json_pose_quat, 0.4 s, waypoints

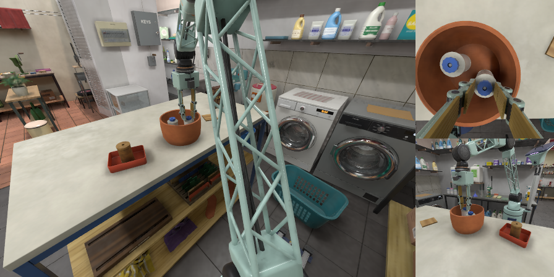R 735 -377 145, 0 0 -100, -16 -99 0, 46. Camera 44 147 527, 60 -59 -53, -70 -71 0
{"arm": {"position": [0.735, -0.377, 0.145], "rotation": [0.000, -0.997, 0.079, 0.000], "gripper": 0.046}}

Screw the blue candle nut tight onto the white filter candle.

{"arm": {"rotation": [0.000, -0.969, -0.248, 0.000]}}
